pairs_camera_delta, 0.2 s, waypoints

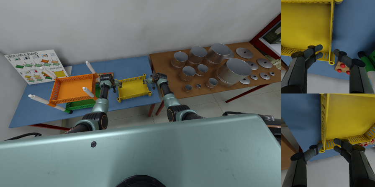R 60 -117 918, -38 0 92, -90 21 -37, 28, tips 0 -23 146, 12 22 146, -12 22 147. L -222 -66 892, 7 16 99, -97 23 3, 28, tips 0 23 146, 12 -22 147, -12 -22 147. Base. Camera 866, 0 -45 -89

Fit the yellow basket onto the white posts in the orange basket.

R: position x=+1 y=+10 z=+19 rotation rx=+0.4 ry=+0.0 rz=+0.0 grip=-1 thumb thumb_x=+0 thumb_y=+0 thumb_z=+0 index index_x=+0 index_y=+1 index_z=+0 middle middle_x=+0 middle_y=+0 middle_z=+0 | L: position x=+0 y=+11 z=+19 rotation rx=-0.1 ry=+0.1 rz=+0.2 grip=-1 thumb thumb_x=+0 thumb_y=+0 thumb_z=+0 index index_x=+0 index_y=+0 index_z=+0 middle middle_x=+0 middle_y=+0 middle_z=+0 | base forward=+0 left=+0 turn_left=+0.0
